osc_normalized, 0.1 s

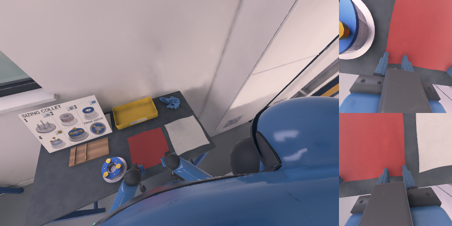R 315 -103 19, 37 0 -93, 0 -100 0, 38. L 323 94 19, 37 0 -93, -1 -100 0, 38. Base. Camera 97 -28 848, 54 -22 -81, -38 -92 0

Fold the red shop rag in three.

[0.007, 0.003, -0.010, 0.000, 0.000, 0.000, 0.20, -0.002, 0.001, -0.007, 0.000, 0.000, 0.000, 0.19, 0.000, 0.000, 0.000]
